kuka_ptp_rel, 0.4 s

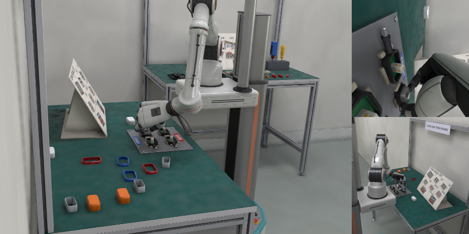R joints -60 45 112 -84 83 67, 418 220 837, -4 -79 -61, 100 -4 -2, 17, tips 22 39 176, 22 91 178, 10 64 89, -15 61 80, -31 59 72. Torso joints 568. Base. Camera 859 1889 1459, -31 -90 -31, -95 31 4

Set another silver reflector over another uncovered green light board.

PTP_REL {A1 0.18, A2 -4.93, A3 2.34, A4 0.30, A5 0.22, A6 -2.28}
GRIP(20.6)
SET_index({index_x -1.0, index_y 3.8, index_z -0.2})
SET_middle({middle_x -0.9, middle_y -1.2, middle_z 12.3})
SET_ring({ring_x 0.5, ring_y -3.4, ring_z 10.9})
SET_little({little_x 0.3, little_y -3.1, little_z 7.3})
